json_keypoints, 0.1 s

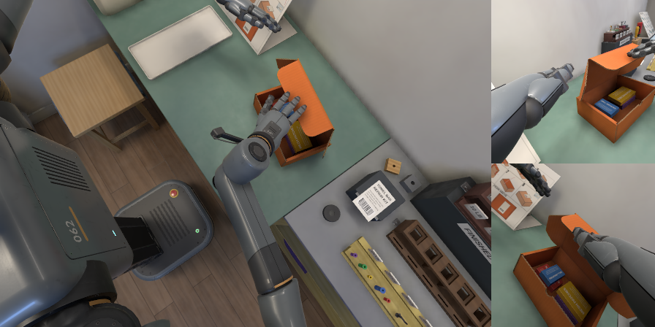R 539 -26 962, 20 16 -97, 94 25 24, 29, tips 57 103 74, 33 143 96, 6 153 101, -22 146 95. L 638 242 967, -19 -54 -82, -82 54 -17, 28, tips 58 -103 74, 33 -143 97, 6 -153 101, -22 -144 97. Base. Camera 317 -180 1595, 18 16 -97, 82 -56 6
{"right": {"points": [515.4, -45.3, 1077.7, 516.5, -31.7, 956.1, 562.1, -19.6, 967.5], "thumb": [57.5, 103.2, 73.9], "index": [33.4, 143.4, 96.1], "middle": [5.6, 153.1, 100.8], "ring": [-22.0, 145.6, 95.2]}, "left": {"points": [660.1, 306.4, 1065.6, 617.8, 254.6, 963.0, 657.6, 228.4, 971.2], "thumb": [57.6, -103.0, 74.1], "index": [33.3, -142.9, 96.5], "middle": [5.6, -152.8, 101.0], "ring": [-21.9, -144.1, 97.1]}, "base": [0.0, 0.0, 0.000]}

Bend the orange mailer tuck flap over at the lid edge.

{"right": {"points": [532.9, -46.3, 1091.8, 531.6, -32.5, 970.2, 576.9, -20.5, 980.6], "index": [33.1, 144.2, 95.7], "middle": [5.6, 151.4, 103.1], "ring": [-22.0, 141.5, 99.4]}, "left": {"points": [660.5, 306.6, 1065.2, 618.0, 254.9, 962.7, 658.1, 228.5, 970.9], "thumb": [57.5, -103.0, 74.1], "index": [33.5, -143.0, 96.4], "middle": [5.6, -152.2, 101.6], "ring": [-22.2, -144.1, 97.1]}, "base": [-0.1, 0.0, 0.000]}
